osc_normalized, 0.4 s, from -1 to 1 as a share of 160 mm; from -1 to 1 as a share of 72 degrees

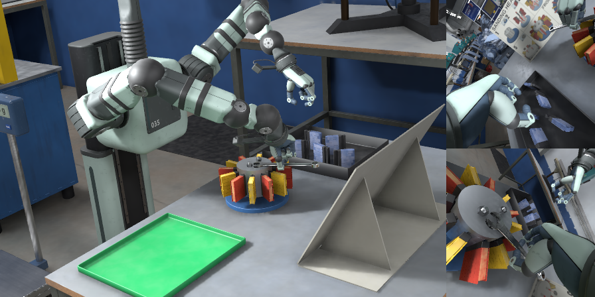R 539 5 100, 10 9 -99, -32 95 5, 3, tips 15 28 90, 15 48 91, 6 38 52, -9 36 47. L 446 245 180, 0 1 -100, -100 3 0, 15, tips 14 -20 91, 14 -59 92, 5 -36 62, -8 -34 55. Base. Camera 1416 -1276 784, -60 71 -37, 79 61 -9

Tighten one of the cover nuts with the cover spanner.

[-0.026, -0.021, 0.028, 0.014, -0.045, 0.001, 1.00, 0.000, 0.000, 0.000, 0.000, 0.000, 0.000, 0.000, 0.000, 0.000, 0.000, 0.000, 0.000, -0.003, -0.002, 0.002, 0.000, 0.000, 0.000, 0.63, 0.000, 0.000, 0.000, 0.000, 0.000, 0.000, 0.000, 0.000, 0.000, 0.000, 0.000, 0.000, 0.000, 0.000, 0.000]
